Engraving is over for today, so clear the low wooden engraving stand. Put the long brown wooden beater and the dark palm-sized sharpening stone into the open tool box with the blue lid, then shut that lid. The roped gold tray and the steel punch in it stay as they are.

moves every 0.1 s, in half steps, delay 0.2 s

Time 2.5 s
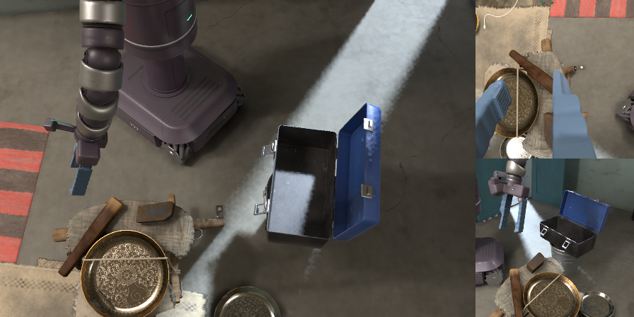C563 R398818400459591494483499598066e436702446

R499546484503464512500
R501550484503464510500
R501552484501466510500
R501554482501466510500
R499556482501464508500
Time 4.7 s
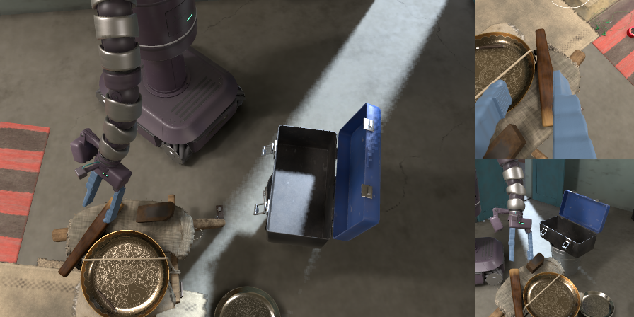C563 R398853388456583467422483560066e437736445

R499524510500500496500
R496554520503500492500
R494574526503500490500
R492580527503500488500
R492572521503500490500
R493564515501500492500e459558507
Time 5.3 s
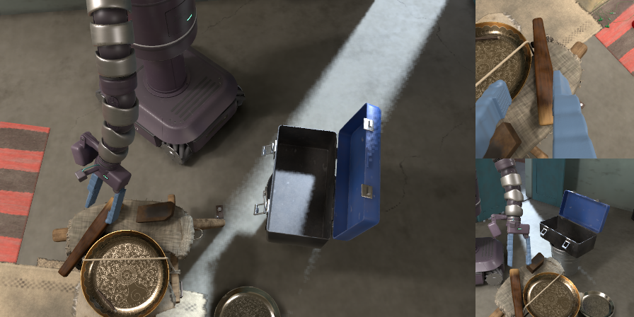C563 R398863391460586468421485560066e433743444

R495554510
R494544504
R494542500500498498500
R494538500
R496520502
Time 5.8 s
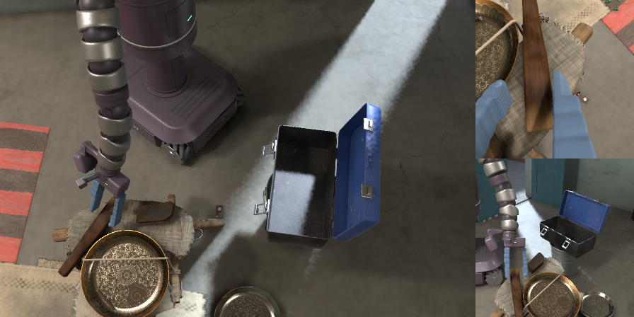C563 R396881394465588470421489560066e424758446

hold
hold
R500496500
R500498500500500500460
R500496500500500500460
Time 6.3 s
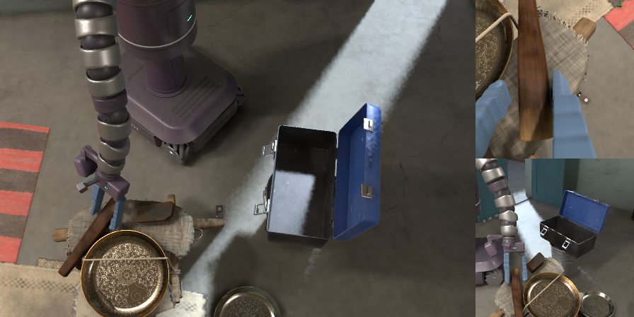C563 R395886394466589470420489559066e422764446

R500496500498500500460
R500496502498500500460
R500496504500502500490
R500496502500502500490
R500492502500500500490
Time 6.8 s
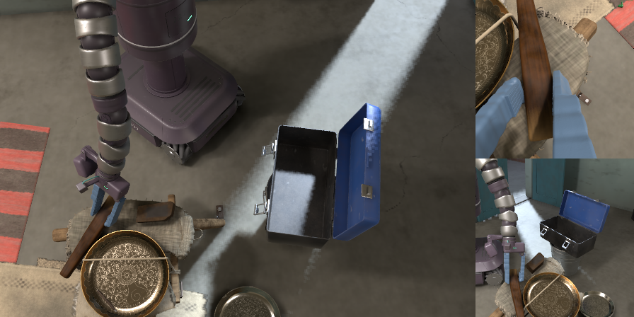C563 R395886394466589469420490559046e422764446

R498472498
R498444496
R506418500500498500500
R516400505
R535398511500496498500
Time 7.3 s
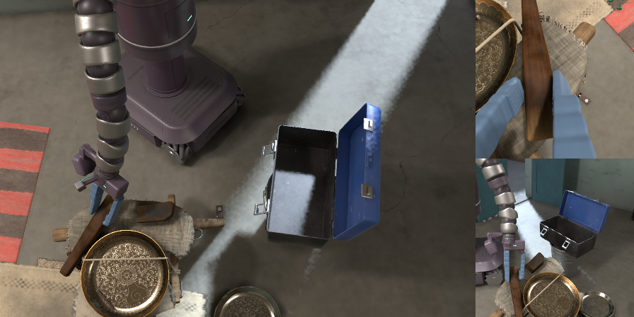C563 R395881393466589469420490559045e423758445

R553408516500494496500
R577430512500492496500
R598450504498492496500
R616474501498490494500
R619482497497488492490
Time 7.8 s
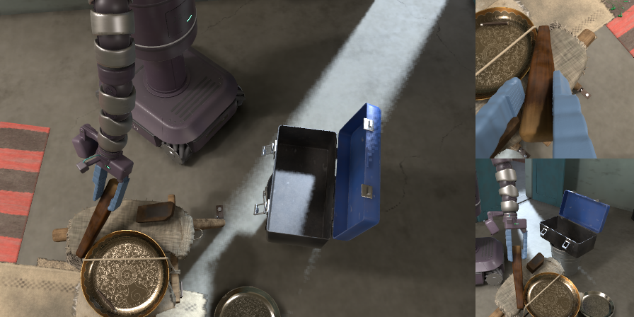C563 R405857396468589466417492555045e437734448

R619486495497488492490
R610490499499490492490
R612494499498490494490
R610494501498490494500
R610494505496490494500
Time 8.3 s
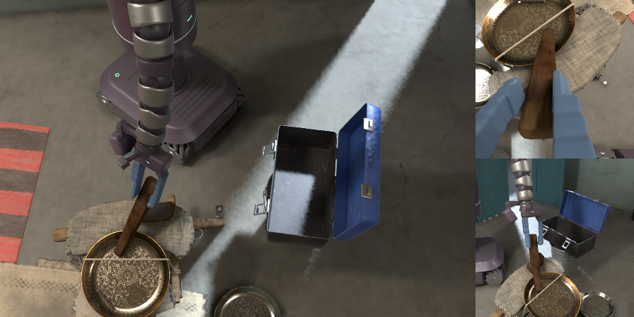C563 R436854395474589463413495549045e460730450

R609494511496492494500e566504527
R609496519498492494500
R616498525497488492500
R606500535497486492500
R601502538499488492500
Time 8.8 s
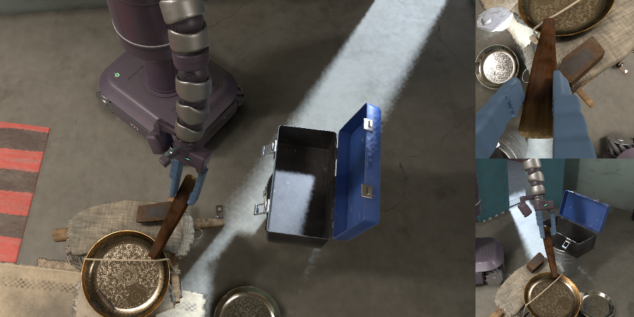C563 R465854397479589460410499544046e479730456

R595504544498492494500
R596506548498492496500
R594506554498490496500
R592506556498492496500
R590506557498492496500
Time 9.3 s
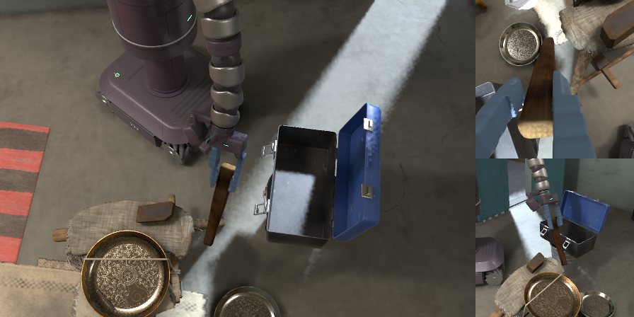C563 R490855406487589456407504536045e497732468

R589508561498492496500
R587508563498492496500
R589508565498490494500
R595508568497490490500e547512560
R589508567497490490500e548512556
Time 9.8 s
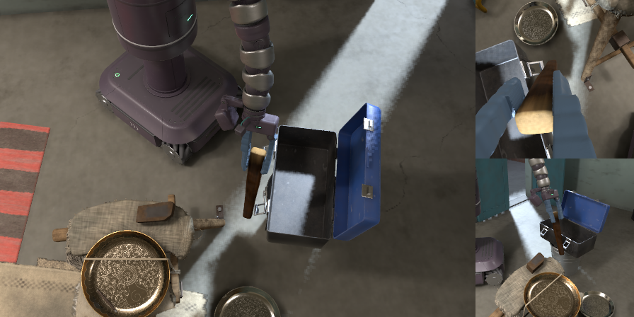C563 R517859422491588454404505529045e513736483

R583510569498490494500e546512552
R581510571500492496500
R584512575498490494500
R582512575499490492500e532518557
R571506564499490492500
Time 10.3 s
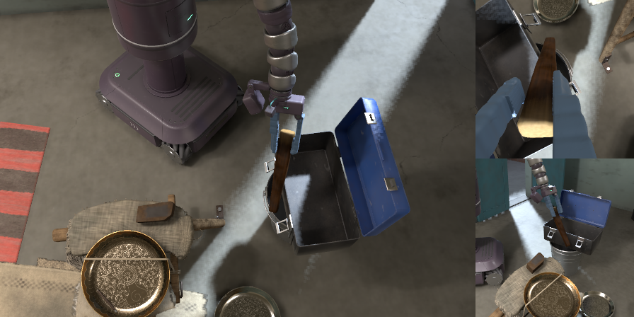C563 R540862440498587451403510521045e526739498

R552502546498492494500
R526500524500494494500
R509498509500494496500
R498496500
hold
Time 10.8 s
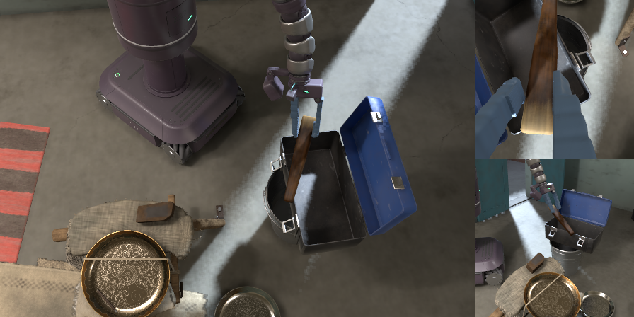C563 R557865455505587450402514515045e533743509

hold
R494488500496502502500
R490478499492502501500
R490472497490500503500e508492525
R496470496488500503500e516492527
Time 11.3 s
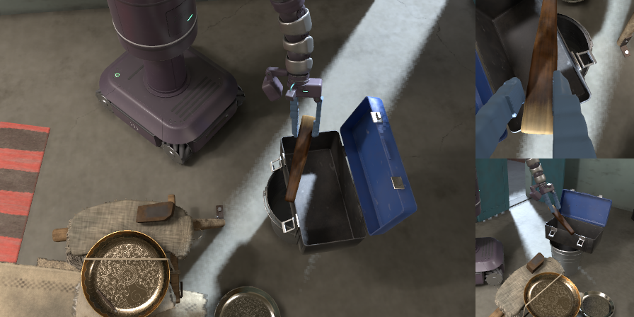C563 R556865455505586450402514515045e532743509

R502468498488500503500e518492528
R506472502488498501500e512496529
R504482502492498501500e507502517
hold
hold
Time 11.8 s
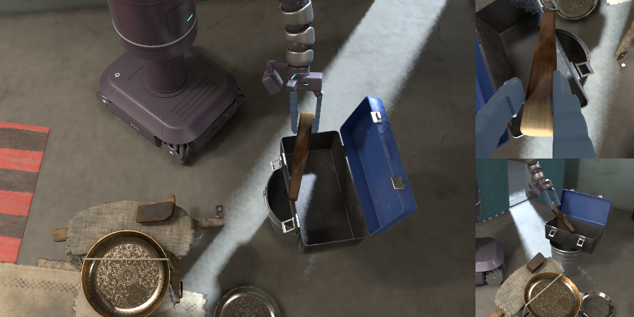C563 R555858454503581441402513513045e535740517

R498496502500500498500
hold
hold
hold
hold
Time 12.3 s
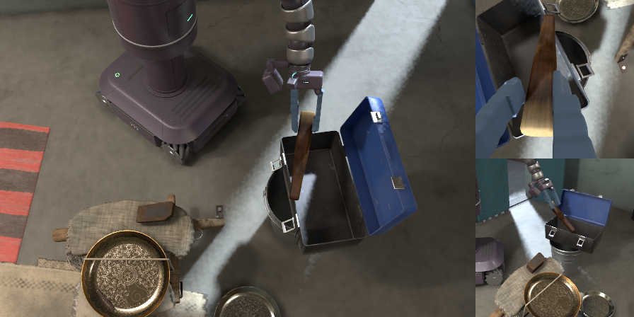C563 R556857454503580440402513513045e535740518

R500498500
hold
R498498500500500500500
hold
hold
hold
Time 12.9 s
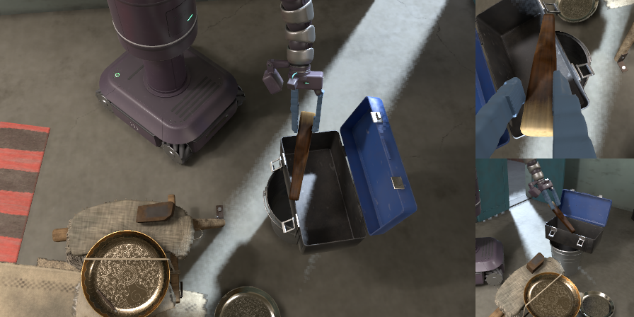C563 R556858454503580440402513513045e535741518

R507490493498490500500
R515490485498478502500e497498490
R520502476500470504500e496504470
R519524467501470508500
R511554461503476510500
